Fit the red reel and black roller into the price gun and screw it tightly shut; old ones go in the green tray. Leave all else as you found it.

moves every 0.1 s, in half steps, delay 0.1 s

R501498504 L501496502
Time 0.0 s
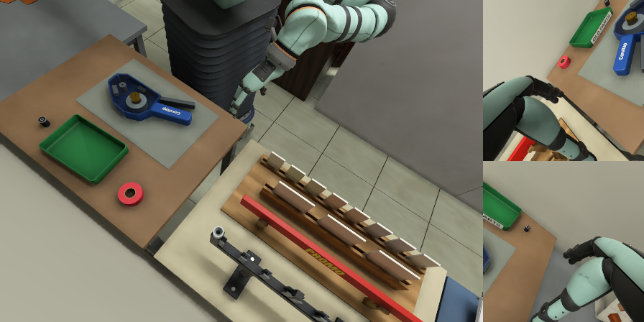C563 R419598409500600500426500433081t513490603i518589604m503590605e402527486 L521620351500600500575500567081t513510603i518411604m503411605e598594405

B500503501
B500511504
L502498501 B501521508
B501531511
B501540514
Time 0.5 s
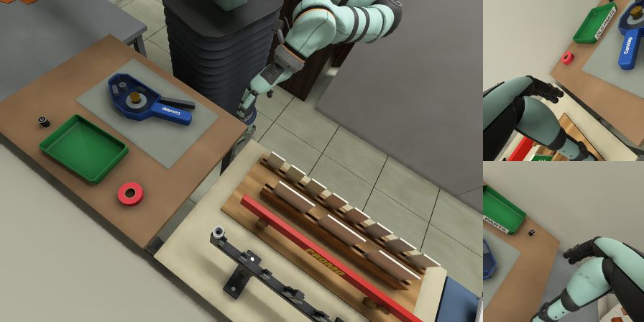C563 R424598404500600500427500432081t513490603i518589604m503590605e405527481 L527620348500600500573500568081t513510603i518411604m503411605e603594402

R507496494 B501548518
B502555520
B502559522
B501563523
B501565524
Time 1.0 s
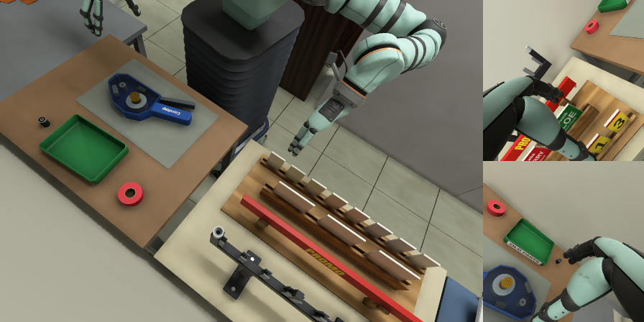C563 R451598375500600500432500427081t513490603i518589604m503590605e424527454 L558620327500600500568500573081t513510603i518411604m503411605e627594389

B501565524
B501563523
B501560522
B502555520
R496498506 B502548518
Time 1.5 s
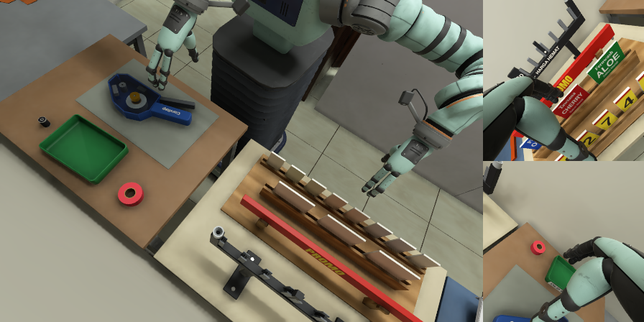C563 R485598345500600500439500421081t513490603i518589604m503590605e451527421 L596621307500600500561500579081t513510603i518411604m503411605e659594375

B501540515
B501531511
B501522508
B500512504
hold
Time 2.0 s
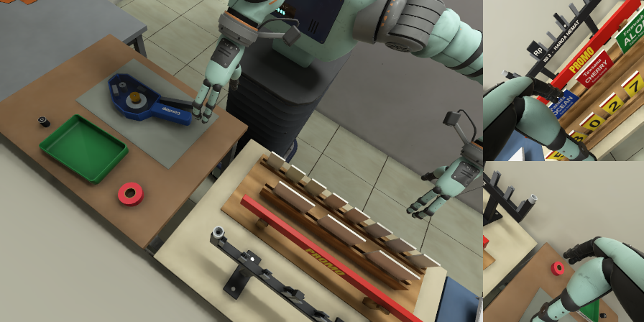C563 R504598331500600500443500418081t513490603i518589604m503590605e468527404 L616621297500600500558500582081t513510603i518411604m503411605e678594368

hold
hold
hold
hold
hold
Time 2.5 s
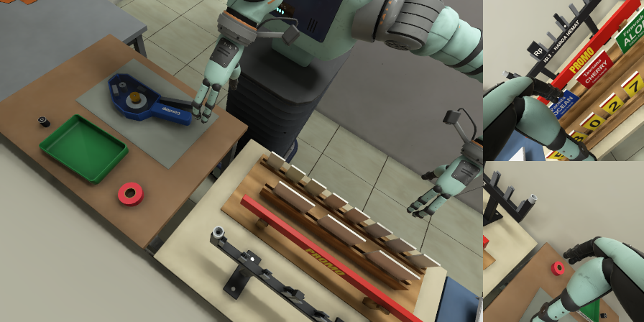C563 R503598332500600500443500418081t513490603i518589604m503590605e469527402 L615620298500600500558500582081t513510603i518411604m503411605e679594368

hold
hold
hold
hold
E493500
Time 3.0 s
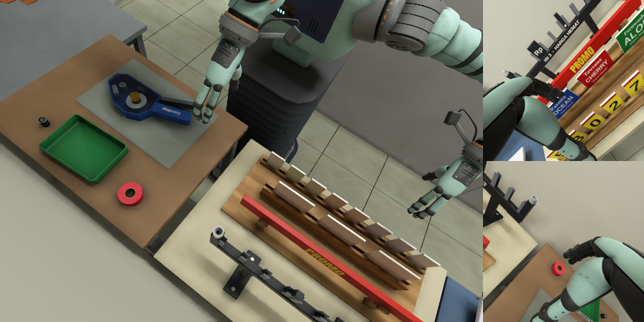C563 R503598332500600500443500418081t513490603i518589604m503590605e469527403 L616620298500600500558500582081t513510603i518411604m503411605e679594368

E471499
E439498
E406497
E380496
E365496
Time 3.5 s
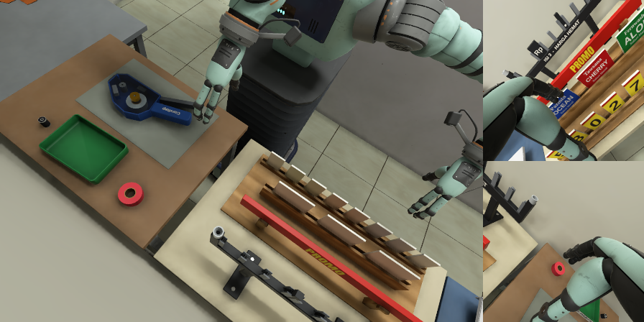C563 R503598331500600500443500418081t513490603i518589604m503590605e469527402 L616620298500600500558500582081t513510603i518411604m503411605e679594368

E364496
E377496
E402497
E436498
hold
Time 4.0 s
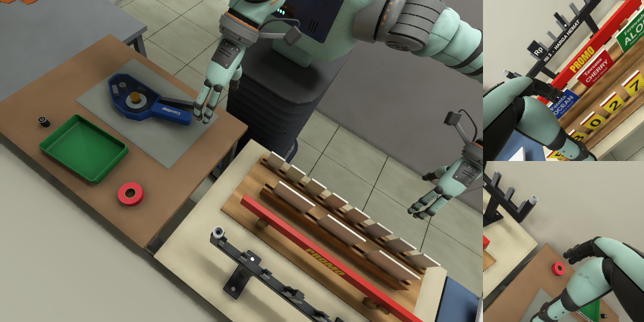C563 R503598331500600500443500418081t513490603i518589604m503590605e469527402 L616620298500600500558500582081t513510603i518411604m503411605e679594368

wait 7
Ri501500500
Rm501500500
Ri502500500m502500500
hold
hold
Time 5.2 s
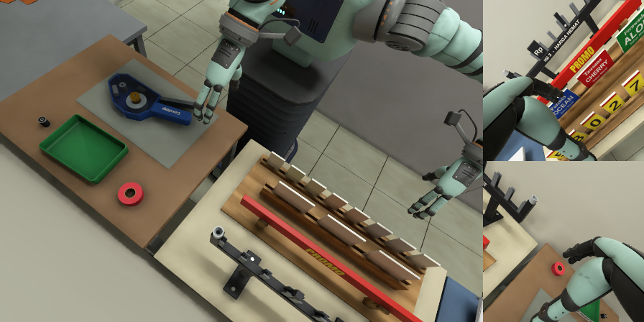C563 R503598331500600500443500418081t513490603i520589604m505590605e469527402 L616620298500600500558500582081t513510603i518411604m503411605e679594368

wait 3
Lt508496501i500497499m500499500
Lt533475500i501490495m500490498
Lt549449488i503477486m500482496
Lt541429470i504473480m500467485
Lt507425460
Lt487446468i502489490m500481486
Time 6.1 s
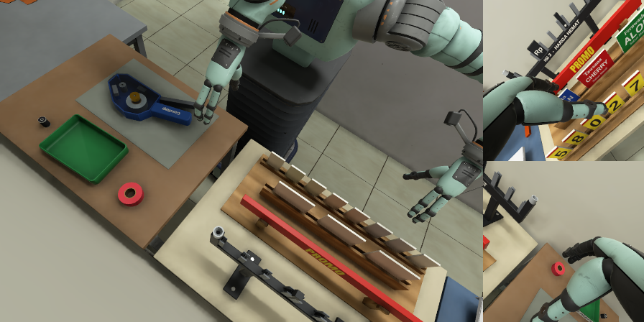C563 R503598331500600500443500418081t513490603i520589604m505590605e469527402 L616620298500600500558500582063t562467595i520393594m503391601e679594368

Lt486473483i501495495m500493493
Lt491493497i499502502m500500499
Lt495506506i494523516m500526515
Lt491518510i492552523m500568512
Lt484529509i494567515m501581484
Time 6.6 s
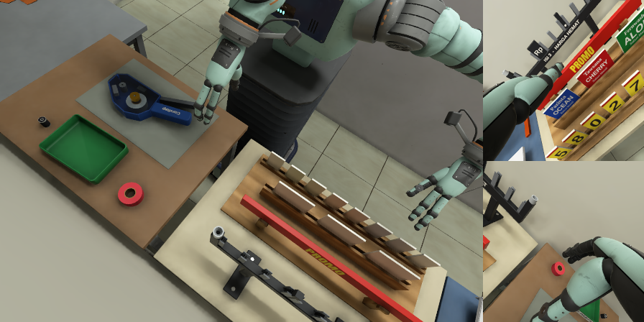C563 R503598331500600500443500418081t513490603i520589604m505590605e469527402 L616620298500600500558500582021t550417566i520388591m503379593e679594368

Lt474537500i498555504m502561461
Lt476532494i501531497m502527466
Lt484519495i501512497
Lt493509498i501505499m500502494
Lt497502499i500502500m500501495
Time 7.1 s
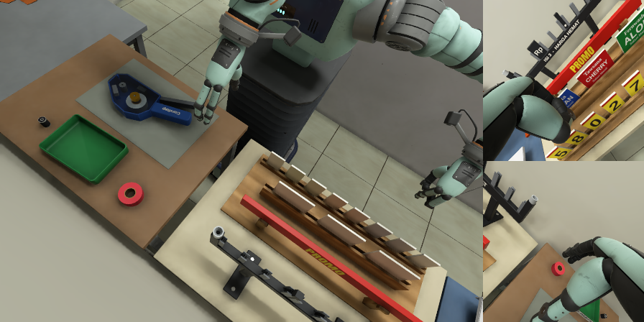C563 R503598331500600500443500418081t513490603i520589604m505590605e469527402 L616620298500600500558500582000t523460570i514457605m505463567e679594368

R502498504499500497500 Lt499501499i500501500m500500496
R509502505501504491500 Lt499501499
R518508508501508478500e492508498 Lt499501499i500501500
R531514511501512463500e488510500 Lt498500499
R545516515501520450500e481516501
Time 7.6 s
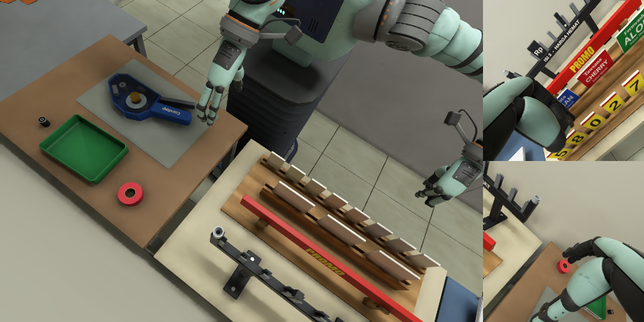C563 R506600332509600501440506420081t513490603i520589604m505590605e468528402 L616620298500600500558500582000t519463569i514459605m505463562e679594368

R557514517505526436500e475524499 Lt499500499
R567504516509534422500e468528502
R574492515516546410500e464534502
R576476512523556397500e460538505
R567454504529566387500e458542508
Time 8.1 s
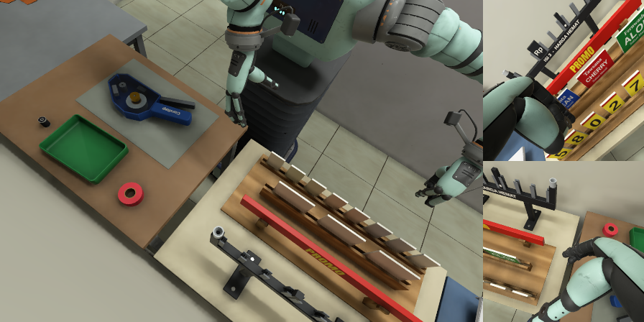C563 R525602335567574495438552442081t513490603i520589604m505590605e461534403 L616620298500600500558500582000t518463568i515460604m505463562e679594368

R550436494538574379500e453548514
R527422481548580370500e451554516
R494414466558586365500e451556520
R456418456566588358500
R420434451571588354500
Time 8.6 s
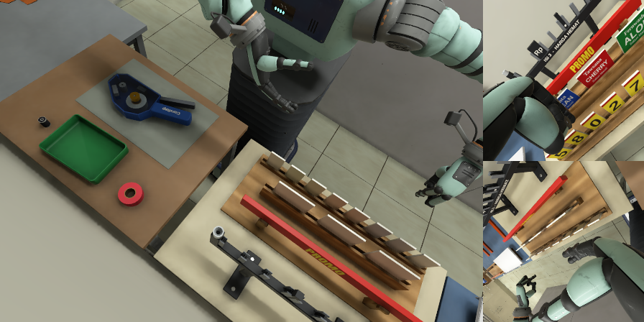C563 R536581329580486441517599500081t513490603i520589604m505590605e449546407 L616620298500600500558500582000t518463567i515460604m505463562e679594368

R386458454573588351500
R358488461572588348500e460558537
R345522477570588349500e462558541
R340552497562588353500e470554540
R345578521555590361500e472550544
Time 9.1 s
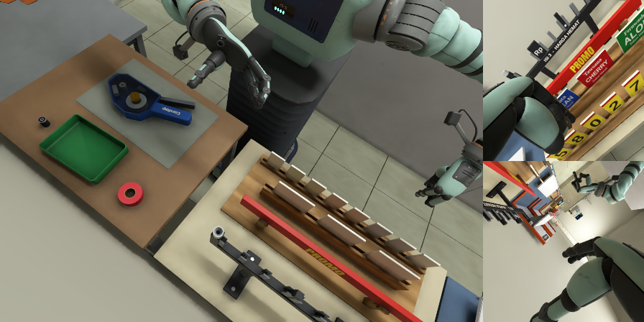C563 R500575316479505402598496479081t513490603i520589604m505590605e438561417 L616620298500600500558500582000t518463567i515460604m505463562e679594368

R355594545548594370500e476548546
R375602568540594387500e481540544
R393602584536594403500e485534542
R413596593532590417500e489530540
R431586599529586431500e492526537
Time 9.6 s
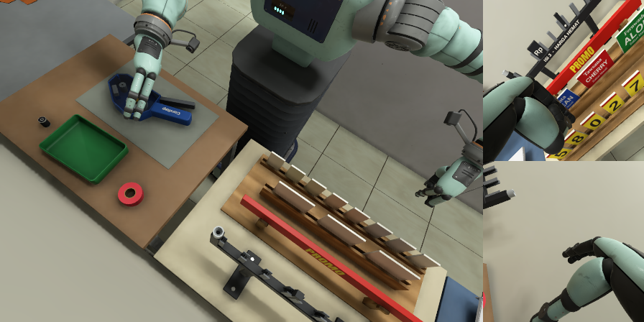C563 R463604331466582454500451413081t513490603i520589604m505590605e431572430 L616620298500600500558500582000t518463567i515460604m505463562e679594368

R444574600527578446500e494522534
R459560594523568460500e496518530
R471548585522560471500e496514523
R477534575519550479500e498510520
R484526560515538486500e499510513
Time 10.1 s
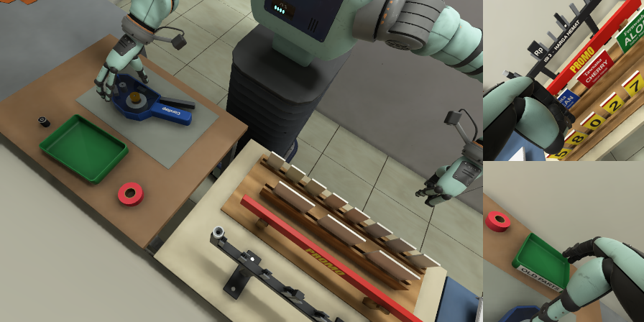C563 R450623355491599487430484430081t513490603i520589604m505590605e429578440 L616620298500600500558500582000t518463567i515460604m505463562e679594368

R490516545511528490500e500504512
R494510531508518493500e499504509
R497502517
hold
R499498502500502500500
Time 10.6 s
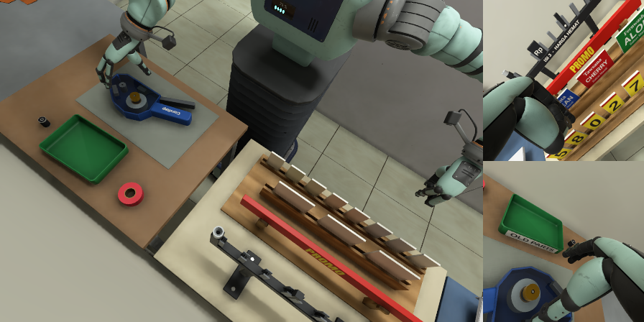C563 R447629368500600500412500452081t513490603i520589604m505590605e429579444 L616620298500600500558500582000t518463567i515460604m505463562e679594368

hold
hold
hold
hold
R502494504
hold
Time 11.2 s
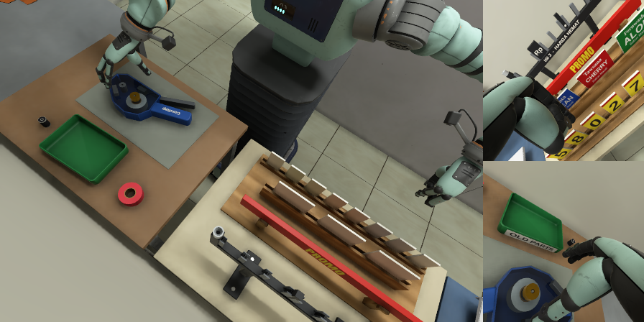C563 R447629368500600500412500453081t513490603i520589604m505590605e429579444 L616620298500600500558500582000t518463567i515460604m505463562e679594368

hold
hold
R499500502t500504501i500492501m500495500 L488498505499502502500
R501504503t500510501i500487501m500489500 L472500509497506501500
R501506503t500511501i500486501m500488500 L448502514496510502500
R499506502t500513500i500489500m500488500 L424504518495512504500
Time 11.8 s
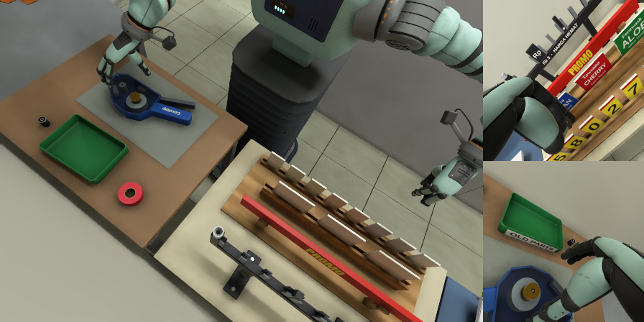C563 R447629368500600500412500453077t513494604i520581605m505585605e429579444 L613621298500600499559501580000t518463567i515460604m505463562e679594366

R499506502t500511500i500489500m500488500 L410506524495516504500
R501506503t500512500i500489500m500488500 L403506524494518506500
R501506503t500507500i500498500 L401506523494518506500
R501506503t501516498i500494499m500493499 L400506525494518506500
R501506503t500501500i500497500m500498500 L399506527495518509500e458456420
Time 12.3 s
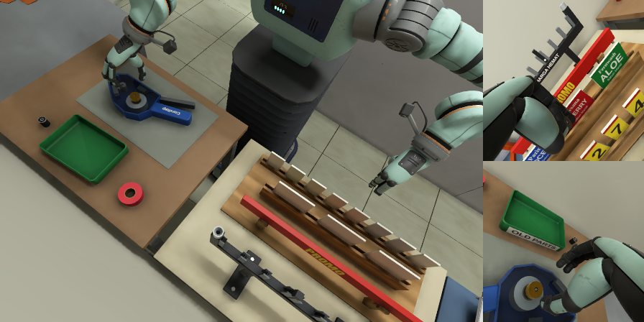C563 R447632368500600500412500453043t513511605i520565606m505567605e429581444 L588623303496600495570507571000t518463567i515460604m505463562e674588351

R501504503t500503500m500497500 L402506526495518509500
R499504502t501517496i499490498m500490497 L418504522496516507500e441430431
R499504502t500501500i500499500m500498500 L436502518497512505500e453488445
R501502503500498500500 L440502516497512505500e464580451
R502502504 L427504522498514508500e443634446
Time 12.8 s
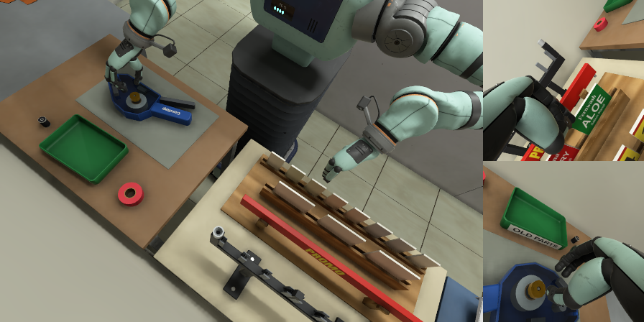C563 R447634368500600500412500453020t514525603i519557604m505558604e429582444 L564626309490599492579513559000t518463567i515460604m505463562e661576332

R503504502 L413508530498518508500e419626444
R502506501 L404508537496520507500e406598447
R499506502i500501500 L402506540495520509500e399578459
R498506503 L406504542495518509500e402570470
R500506504 L410506547495518509500
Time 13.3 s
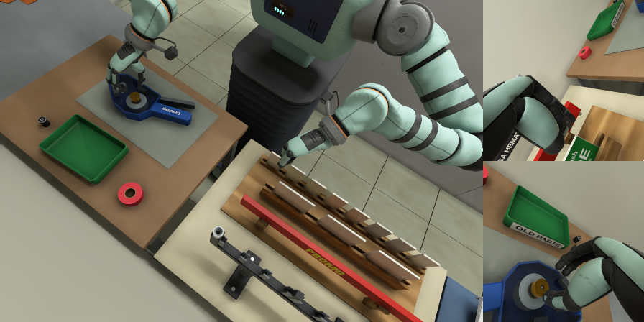C563 R448635368500600500412500452032t513517604i520561605m505562605e429584444 L542628316483598491587519546000t518463567i515460604m505463562e639605318

R502506504 L412508548497520510500
R502504501 L414506549498520508500
R502504501 L416506553498518508500
R502506501 L418508557498518511500
R502506501 L420508558498520511500
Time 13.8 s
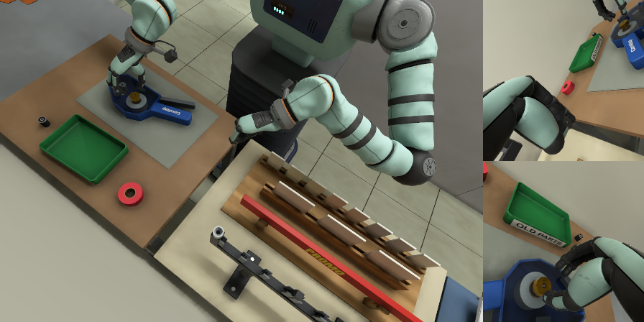C563 R447638368500600500412500452033t513517604i520562605m505562605e429585444 L513631331474596491592527527000t518463567i515460604m505463562e612620315

R503504502 L420508558499520509500
R503504502 L422508559499518509500
R502504501 L421508560500518512500
L422508559500520512500
L423510557501520510500
